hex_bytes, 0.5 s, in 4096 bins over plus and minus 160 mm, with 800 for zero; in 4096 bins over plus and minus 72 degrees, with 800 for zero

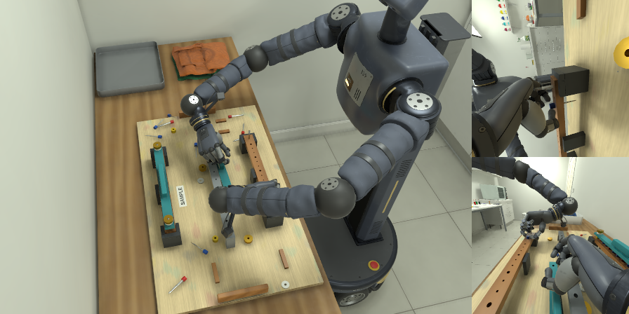R -7 1045 918, 61 74 -28, -4 -32 -95, 13, tips 17 27 107, 17 67 108, 6 43 74, -10 40 66, -22 39 59. L 118 1058 803, 22 58 78, -97 6 23, 9, tips 18 -30 106, 18 -64 108, 6 -44 73, -10 -40 66, -22 -39 59. Base. Camera 1143, 1 75 67, 100 -1 0

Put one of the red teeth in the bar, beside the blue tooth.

800800800800800800DDA8008008008008008008008008008008008008008008007318E55738218F08AFDE38098277F78007E67FC800800800800800800800800800800800800
